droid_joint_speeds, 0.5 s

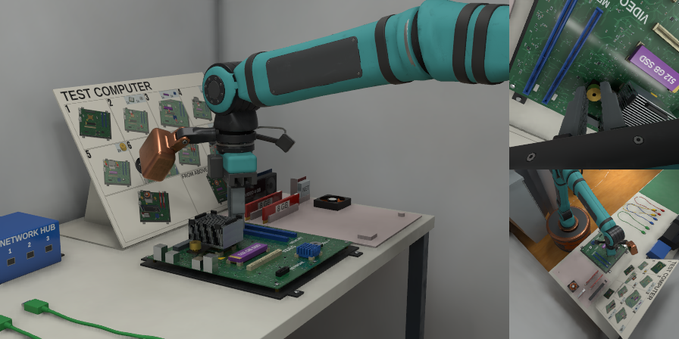R joints -18 14 88 0 77 -59, 765 224 46, -1 0 -100, -97 23 1, 17. Camera -272 720 388, 87 -45 -22, -46 -89 -1

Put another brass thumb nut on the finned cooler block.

[0.00, 0.01, -0.01, 0.00, 0.01, 1.97, 1.00]
